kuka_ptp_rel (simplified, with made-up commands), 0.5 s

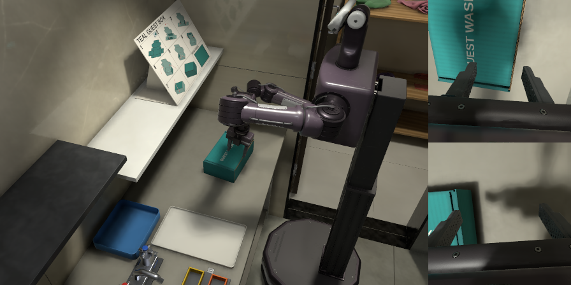R joints -1 0 0 108 -17 -88 22, 504 -199 115, 33 2 -95, -7 -100 -4, 110. L joints 96 18 -119 105 -61 -9 81, 431 46 135, 13 -1 -99, -99 8 -13, 64. Torso joints 830. Base. Camera 52 1225 1276, 29 -69 -66, -93 -37 -2

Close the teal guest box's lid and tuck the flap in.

R: PTP_REL {A1 -15.45, A2 11.50, A3 -1.88, A4 17.67, A5 2.29, A6 3.90, A7 6.43}
R: GRIP(110.0)
L: PTP_REL {A1 6.89, A2 23.80, A3 -6.23, A4 14.48, A5 3.85, A6 -7.91, A7 -12.40}
SET_torso({t1 -3.0})
